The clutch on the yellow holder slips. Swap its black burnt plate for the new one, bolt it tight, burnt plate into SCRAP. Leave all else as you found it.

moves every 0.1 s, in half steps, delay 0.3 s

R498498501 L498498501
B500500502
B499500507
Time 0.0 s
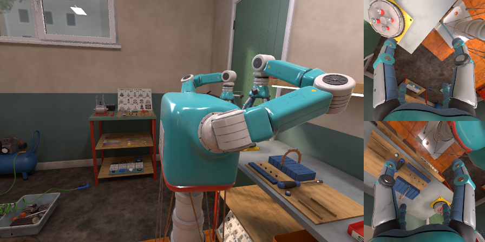C514 R586542449500600500484500599126t500427623i572500623m500572623r428500623e611512386 L573557538501600500517500402126t500573623i573500623m500427623r427500623e516517581

B497500514
B495500522
B494501529
B493502535
L500498500 B492503542
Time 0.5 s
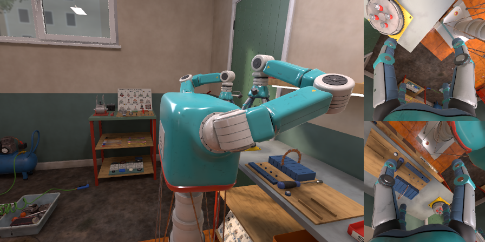C514 R584542451500600500480500598126t500427623i572500623m500572623r428500623e611512389 L568557539501600500521500402126t500573623i573500623m500427623r427500623e510517580

B490503549
B489505556
B488506564
L498498501 B487507573
R499498502 B486508580
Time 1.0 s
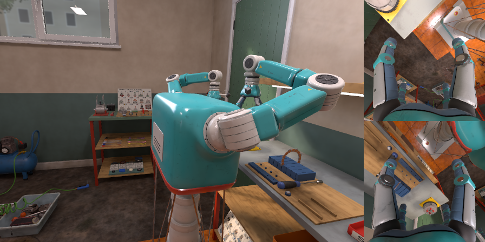C514 R576542459500600500465500594126t500427623i572500623m500572623r428500623e613512400 L546557543501600500536500407126t500573623i573500623m500427623r427500623e485517575

B485510585
B484512592
L498498501 B484513601
B485514608
B486516608
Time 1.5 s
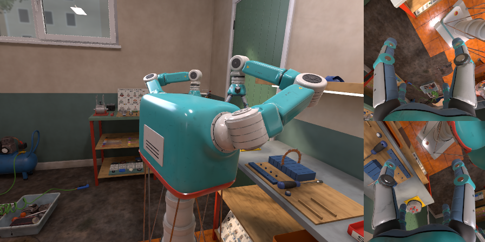C514 R562542468500600500444500583126t500427623i572500623m500572623r428500623e611512418 L513557543501600500557500418126t500573623i573500623m500427623r427500623e448517561

R500498500500498500500 B486518611
L501498502500498500500 B486519614
B486521612
B486523611
B486525611
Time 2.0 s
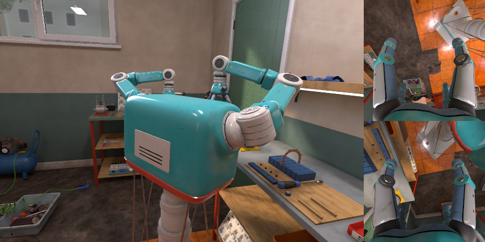C514 R544542475500600500423500564126t500427623i572500623m500572623r428500623e604512443 L476557534501600500577500436126t500573623i573500623m500427623r427500623e405517530

B486526611
B487529607
R500498500 B487531603
B486532601
B487534597
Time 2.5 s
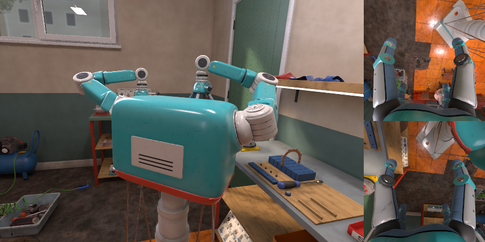C514 R522542479500600500407500536126t500427623i572500623m500572623r428500623e591512466 L439557513501600501594500465126t500573623i573500623m500427623r427500623e375517490

B488536592
B488538585
B488540579
B489541576
B490543567
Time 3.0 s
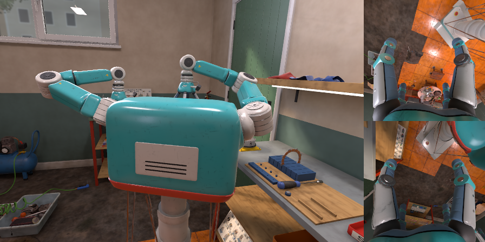C514 R506542478500600500401500513126t500427623i572500623m500572623r428500623e575512482 L418557491501600501599499488126t500573623i573500623m500427623r427500623e361517452

B491545554
R502498501500502500500 L502498501500502500500 B492546547
B493547535
R500498500 B494549523
R502498499 L501498502 B495550513
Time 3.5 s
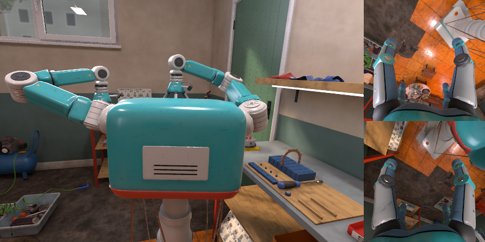C514 R495542476500600500400500496126t500427623i572500623m500572623r428500623e562512493 L406557474500600501600500505126t500573623i573500623m500427623r427500623e356517423

B497551502
B503552495
B511552485
L502500506 B519552479
L502498506 B526551479
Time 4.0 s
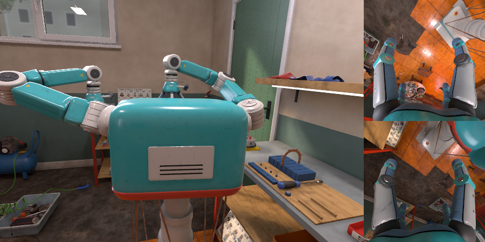C514 R491542477500600500401500489126t500427623i572500623m500572623r428500623e555512499 L402557469500600501599500512126t500573623i573500623m500427623r427500623e356517414

B534550478
B541549478
R501498502 B547548477
B552547477
B557546477
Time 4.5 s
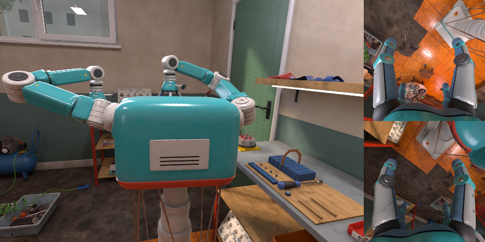C514 R488542496500600500401500489126t500427623i572500623m500572623r428500623e553512518 L399557488500600501599499512126t500573623i573500623m500427623r427500623e354517433

B560545476
B563544476
B565542476
B565541476
L502498499 B564540475
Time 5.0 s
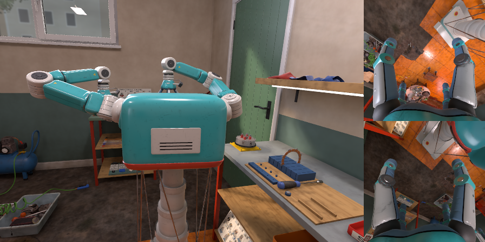C514 R484542531500600500401500489126t500427623i572500623m500572623r428500623e549512552 L395557522500600501599499512126t500573623i573500623m500427623r427500623e349517467

B563539475
B560537475
B556536475
B551535475
B545535475
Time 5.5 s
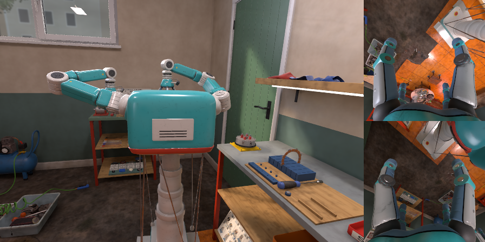C514 R479542571500600500401500489126t500427623i572500623m500572623r428500623e544512589 L390557562500600501599500512126t500573623i573500623m500427623r427500623e345517504

B539534474
B531533474
R503496495 B523533474
B515533474
B507532474
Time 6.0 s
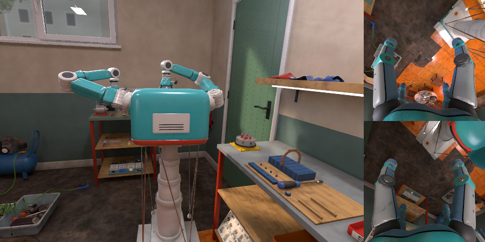C514 R477542594500600500401500489126t500427623i572500623m500572623r428500623e541512614 L388557586500600501599499512126t500573623i573500623m500427623r427500623e342517529

B500532473
B496532472
B495530483
B495529485
R498498499 B495529474
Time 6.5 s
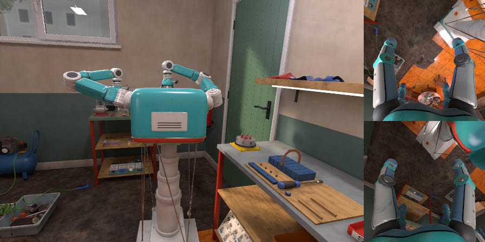C514 R480542597500600500400500495126t500427623i572500623m500572623r428500623e546512615 L391557595500600501600499506126t500573623i573500623m500427623r427500623e341517543

B495527467
B495526462
B495525453
R502498499 B495524447
L502498499 B495522442
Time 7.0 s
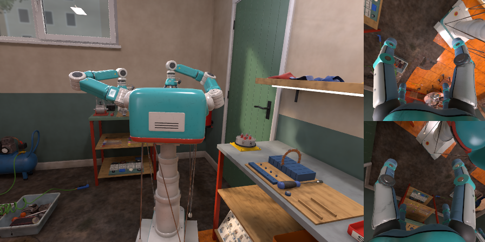C514 R487542597500600500400500506126t500427623i572500623m500572623r428500623e554512607 L397557604501600501600499495126t500573623i573500623m500427623r427500623e343517558

B495520438
B495518434
B496515430
L502496499 B496513426
B497511422
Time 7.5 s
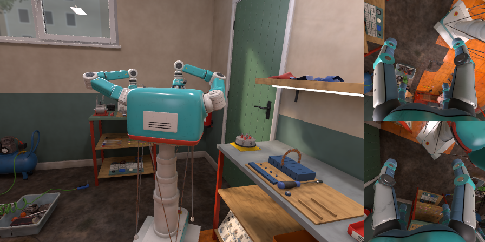C514 R501542594500600500404500529126t500427623i572500623m500572623r428500623e569512588 L416557621501600501596499472126t500573623i573500623m500427623r427500623e352517589

B497508421
R500498500 B498506419
B499503419
B499500419
R499498498 B500498419
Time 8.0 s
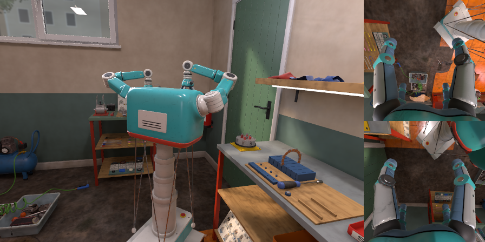C514 R517542585500600500417500555126t500427623i572500623m500572623r428500623e581512560 L444557636501600500584499446126t500573623i573500623m500427623r427500623e374517624

L499498498 B501495421
B501493422
B501490424
B502488428
B501486433
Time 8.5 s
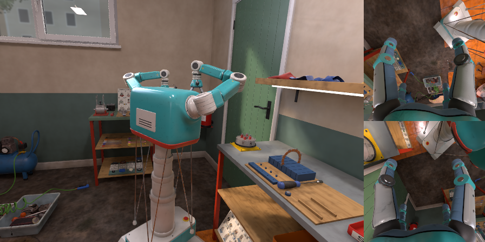C514 R533542571500600500439500579126t500427623i572500623m500572623r428500623e585512531 L479557644501600500562499422126t500573623i573500623m500427623r427500623e405517653

B501484442
B500482449
B498479460
B497478463
B496476462
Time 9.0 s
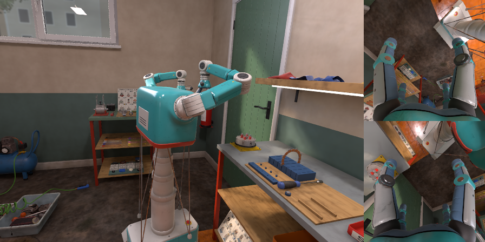C514 R543542560500600500459500591126t500427623i572500623m500572623r428500623e583512506 L507557643501600500542500409126t500573623i573500623m500427623r427500623e441517670

L499498498 B496475468
B496474471
B496473481
B496472488
hold
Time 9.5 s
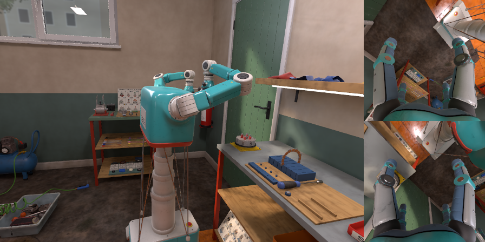C514 R547542554500600500470500595126t500427623i572500623m500572623r428500623e580512495 L521557640501600500531500405126t500573623i573500623m500427623r427500623e458517675

hold
hold
hold
hold
hold
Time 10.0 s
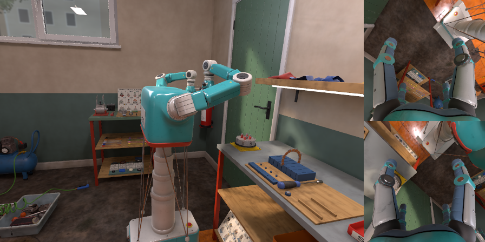C514 R546542553500600500471500596126t500427623i572500623m500572623r428500623e579512494 L522557639501600500530499404126t500573623i573500623m500427623r427500623e460517675

hold
L498498501
hold
hold
R498494499 L498494499 B500500500
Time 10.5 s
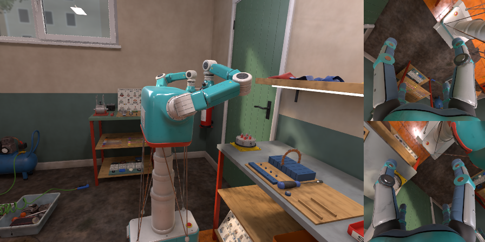C514 R546542553500600500472500596126t500427623i572500623m500572623r428500623e579512493 L523557639501600500529499404126t500573623i573500623m500427623r427500623e461517675

R498484499e502502508 L498482501e503494503
R500468500e501494512 L500466500e506484505
R494454500e499480511 L496454499e507476504
R495444497e496472509 L495446497e512476505
R500446500e496468507 L500448500e512476505
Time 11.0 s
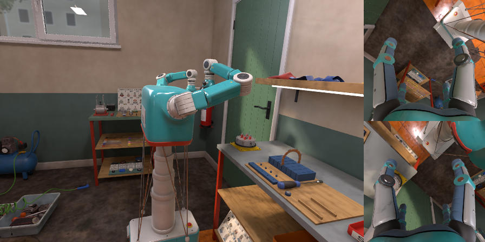C514 R547539553500600500472500596126t500427623i572500623m500572623r428500623e579511494 L523553640501600500529499404126t500573623i573500623m500427623r427500623e462515676

R502456499e497470505 L502456499e509476504
R498462501e499474504 L499462498e507478504
R498466499e501476504 L498466499e506478505
R500478500e502484501 L498478501e505486503
R500492500e501498502 Le503500503
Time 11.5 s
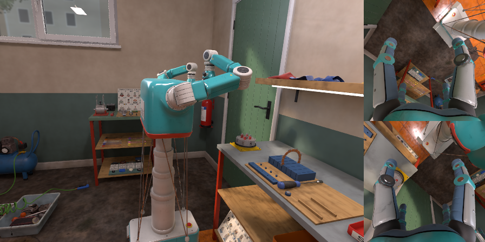C514 R546526553500600500472500596126t500427623i572500623m500572623r428500623e578503496 L523540639501600500529499404126t500573623i573500623m500427623r427500623e464509677

hold
hold
hold
hold
B504500503
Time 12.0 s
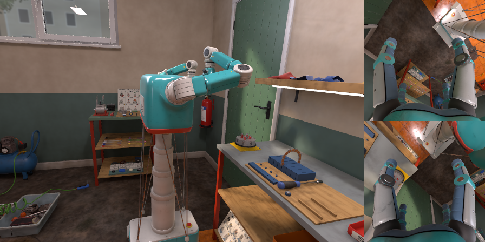C514 R546523553500600500472500596126t500427623i572500623m500572623r428500623e578501497 L523538639501600500529499404126t500573623i573500623m500427623r427500623e465507677

B514500513
B525501526
B529501536
B523501531
hold
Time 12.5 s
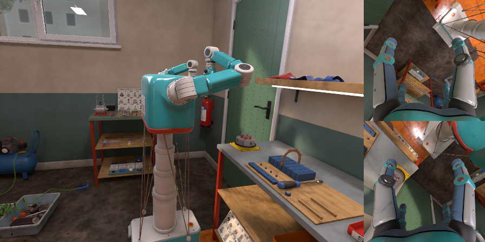C514 R551523556500600500470500595126t500427623i572500623m500572623r428500623e585501501 L526538642501600500531500405126t500573623i573500623m500427623r427500623e468507679

hold
hold
hold
hold
hold
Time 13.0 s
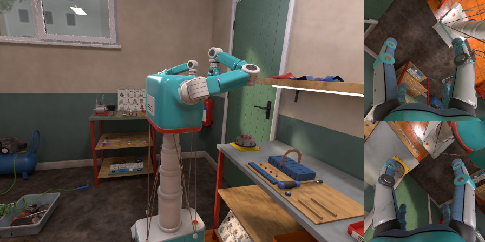C514 R555523561501600500464500593126t500427623i572500623m500572623r428500623e592501508 L525538645501600500537500407126t500573623i573500623m500427623r427500623e465507679

hold
hold
hold
hold
R508512485501526498500t500506500i494500500m500494500r506500500e511480466 B500500501
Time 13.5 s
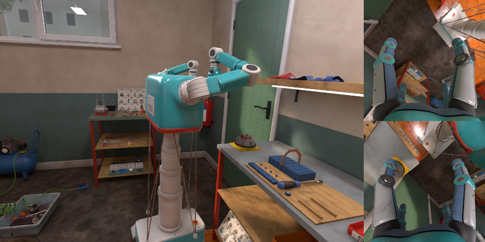C514 R556523561500600500464500593126t500427623i572500623m500572623r428500623e592501508 L526538646501600500536499407126t500573623i573500623m500427623r427500623e465507679

R521526471501554496500t500512500i488500500m500488500r512500500e516454433
R532534460503572497500t500511500i489500500m500489500r511500500e514448419
R537542456505584496500t500509499i490500499m500490499r510500499e517472420
R541546453505592496500t500506500i490500500m500490500r510500500e517498429 L498498501
R544550450505598496500t500505500i489500500m500489500r511500500e517510429
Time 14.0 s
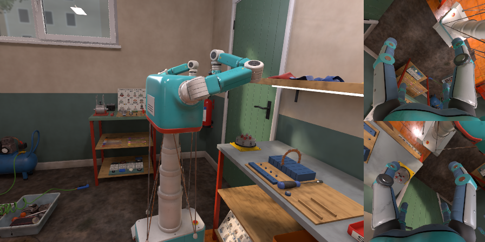C514 R561529556502600501499499600111t500438624i562500624m500562624r438500624e595493496 L526538645501600500536499407126t500573623i573500623m500427623r427500623e466507679

R545550447507600496500t500505500i488500500m500488500r512500500
R545550447507600496500t500506500i489500500m500489500r511500500
R543550448510600497500t500508500i489500500m500489500r511500500 L498498499
R543552448512600497500t500508500i488500500m500488500r512500500
R545552446512600497500t500509500i488500500m500488500r512500500
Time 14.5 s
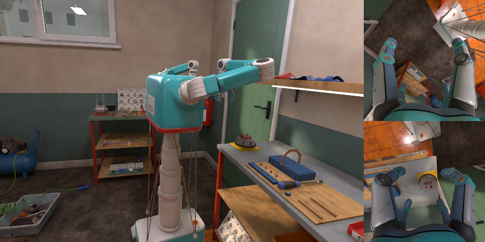C514 R574545541508600502585492553084t500448623i545500623m500545623r455500623e599495476 L526538646501600500536499407126t500573623i573500623m500427623r427500623e465507679

R543550446512600497500t500508500i488500500m500488500r512500500
R543550446514600498500t500511500i494500500m500494500r506500500 L500496500
R545550447516602498500t500512500i494500500m500494500r506500500
R545548447516600498500t500512500 L499498498
R545546447516598498500t500508498i485500496m500485496r515500496
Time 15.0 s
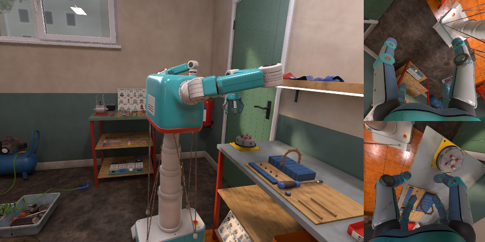C514 R586558528513599504594489469057t500460623i531500624m500531623r469500624e599502456 L525538646501600500536499407126t500573623i573500623m500427623r427500623e465507679

R545540446518598499500t500503500i499500500m500499500r501500500
R546534443520598498500t500502500
R548526443520594498500
R552522441520594498500t500501500
R552518441521592500500e466498447
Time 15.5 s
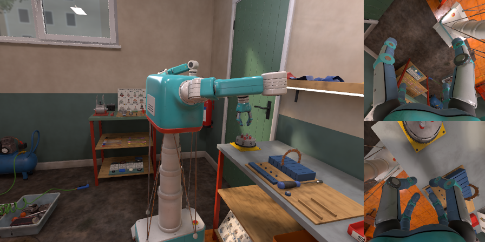C514 R599571512519598505529499404040t500472623i525500623m500525623r475500623e594509439 L526538646501600500537499407126t500573623i573500623m500427623r427500623e465507679

R551514439523592500500e465496450
R551512439523592500500e465500452
R551512439525592499500
R551514439525590501500
R553514439527590501500
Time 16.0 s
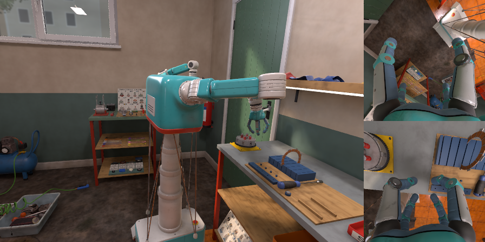C514 R613576496524597506444519419041t500472623i527500623m500527623r473500623e584510424 L526538646501600500537499407126t500573623i573500623m500427623r427500623e465508679

R553514439527590501500
R551512439527590501500
R548512443527586501500
R545512446525578501500
R539510454523568502500e492494494
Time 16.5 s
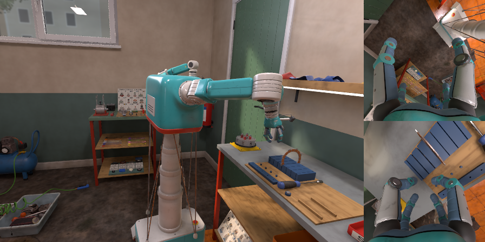C514 R628581479530595508405530497041t500472623i527500623m500528623r473500623e577511415 L525538645501600500537499407126t500573623i573500623m500427623r427500623e465508679

R531506462519556501500e494496495
R517502480510530499500
R505500494504510499500
hold
hold
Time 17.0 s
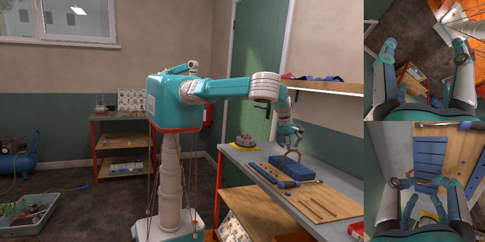C514 R638583468533594508419524553041t500472623i527500623m500528623r473500623e574511413 L525538646501600500537499407126t500573623i573500623m500427623r427500623e465507679

R498498499
hold
R498498499
R496496499
hold
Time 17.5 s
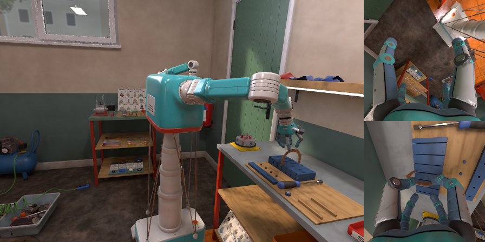C514 R638583468534594508420524554041t500472623i527500623m500528623r473500623e574511413 L525538646501600500537499407126t500573623i573500623m500427623r427500623e465507679

hold
R499498498
hold
R501502502
R502512508
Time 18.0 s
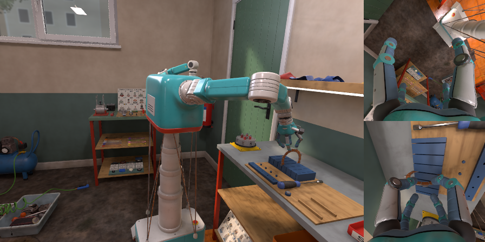C514 R638583468534594508420525554041t500472623i527500623m500528623r473500623e574511413 L525538646501600500537499407126t500573623i573500623m500427623r427500623e465507679

R505520509
R507524509
R506524507
R507522504
R504514501
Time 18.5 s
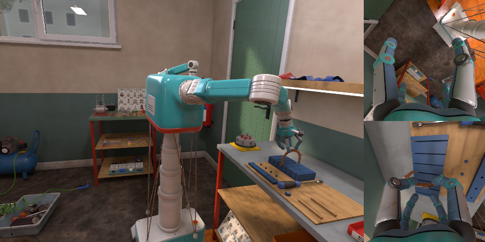C514 R639588469534594508420524554041t500472623i527500623m500528623r473500623e576514414 L526538646501600500537499407126t500573623i573500623m500427623r427500623e465507679

hold
hold
hold
R500498500
Rt500504500i495500500m500495500r505500500
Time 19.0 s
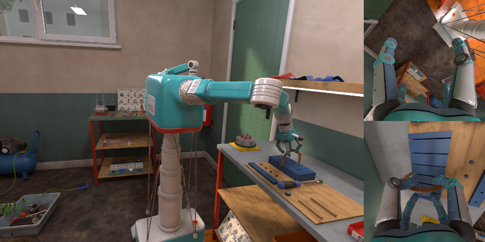C514 R640591470534594508419524554041t500472623i527500623m500528623r473500623e577516415 L525538646501600500537499407126t500573623i573500623m500427623r427500623e465507679

Rt500505500i494500500m500494500r506500500
hold
Rt500505500i494500499m500494499r506500499
Rt500505500i494500500m500494500r506500500
Rt500505500i495500500m500495500r505500500
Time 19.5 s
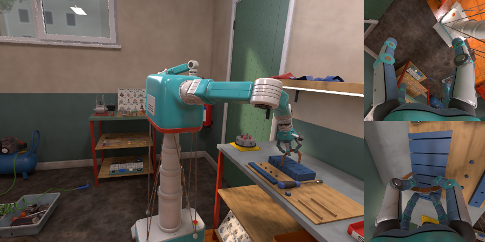C514 R640591470534594508420525554032t500477623i522500623m500522623r478500623e577516415 L525538646501600500537499407126t500573623i573500623m500427623r427500623e465507679

Rt500505500i495500500m500495500r505500500
Rt500505500i494500500m500494500r506500500
Rt500505500i494500500m500494500r506500500
Rt500505500i494500500m500494500r506500500
Rt500505500i494500499m500494499r506500499
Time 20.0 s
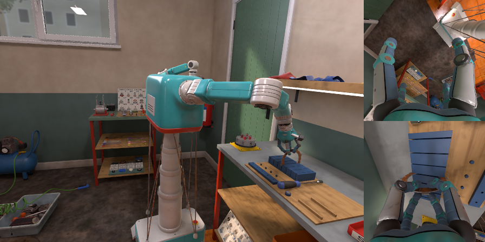C514 R640591470534594508420525554018t500484623i516500623m500516623r484500623e577516415 L525538646501600500537499407126t500573623i573500623m500427623r427500623e465507679

Rt500505500i494500499m500494499r506500499
Rt500505500i499500500m500494500r506500500
Rt500503498i494500497m500495497r505500497
Rt500509494i485500491m500486491r514500491
Rt500515490i476500484m500478484r522500484
Rt500516489i476500483m500478483r523500483
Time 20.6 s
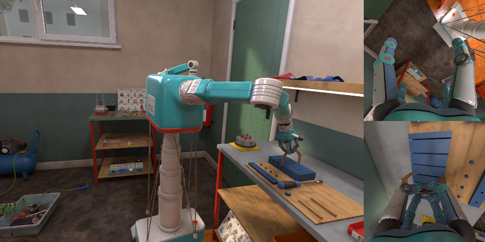C514 R640591470534594508420525554005t500490624i510500624m500509624r491500624e577516415 L525538646501600500537499407126t500573623i573500623m500427623r427500623e465507679

Rt500512492i481500487m500482487r519500487
Rt500509494i484500490m500485490r515500490
Rm500485491
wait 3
R500496500
R501494502
hold
hold
R498486501
R498474501
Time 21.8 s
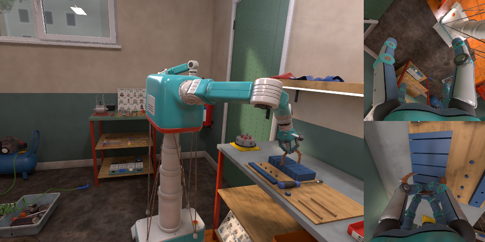C514 R640591470534594508419524554002t500492622i508500622m500507622r492500622e577516415 L526538645501600500537499407126t500573623i573500623m500427623r427500623e465507679

R498466501
R500466500
R500464500501500502500
R500464500
R498468501
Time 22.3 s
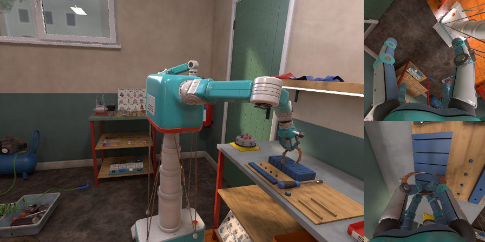C514 R640586470534594508420525554002t500492622i508500622m500508622r492500622e576514415 L525538646501600500537499407126t500573623i573500623m500427623r427500623e465507679

R498474501
R499484498
R499492498
hold
hold
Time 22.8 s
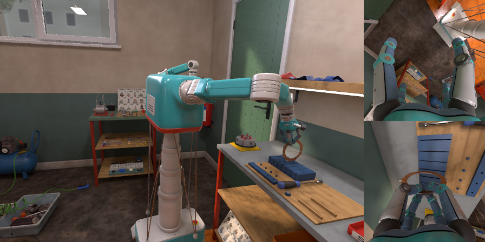C514 R640578471533594508419524554002t500492622i508500622m500508622r493500622e575511414 L525538646501600500537499407126t500573623i573500623m500427623r427500623e465507679

R495498476490502501500
R490498451480504504500
R488496435476506505500
R485496425472508504500
R484500417468508505500
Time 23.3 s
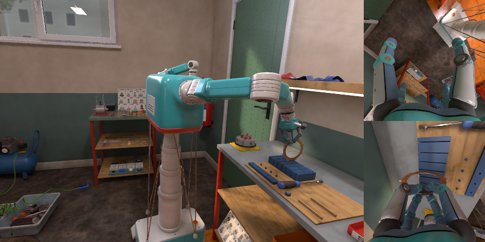C514 R640578467532595503420526554002t500492622i508500622m500508622r493500622e574510414 L526538646501600500537499407126t500573623i573500623m500427623r427500623e465507679

R483502411464508506500
R483502411464508506500
R483504411464508506500
R483506411464506506500
R483508411464504506500
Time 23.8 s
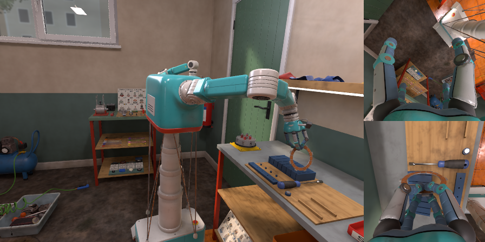C514 R635579441526592470422538549002t500492622i508500622m500508622r493500622e571508411 L526538646501600500537499407126t500573623i573500623m500427623r427500623e465507679

R483512411464504504500
R483514413466502504500
R486520423470502504500e500502500
R488526435474502503500e507510504
R491534455480500504500
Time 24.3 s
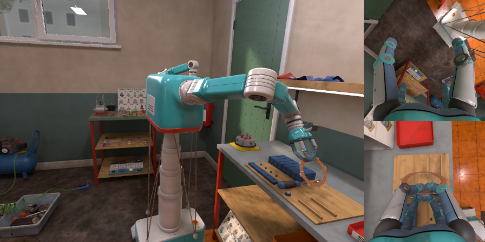C514 R631581419520579442422548539002t500492622i508500622m500508622r493500622e568509409 L525538646501600500537499407126t500573623i573500623m500427623r427500623e465507679

R493542467487500504500
R495542483
R496540495498500499500 L500498500
R498532499
R500522500
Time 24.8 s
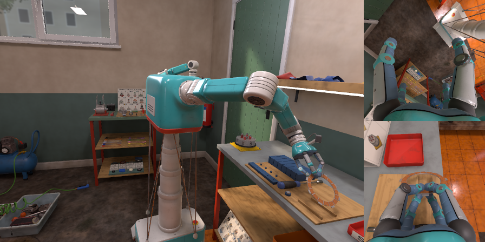C514 R628591404516568428420552530002t500492622i508500622m500508622r493500622e570514410 L525538645501600500537499407126t500573623i573500623m500427623r427500623e465507679

R500510500
hold
hold
R497504505t500508496i486500491m500486491r514500492
R495514512t500507497i488500493m500488493r512500493
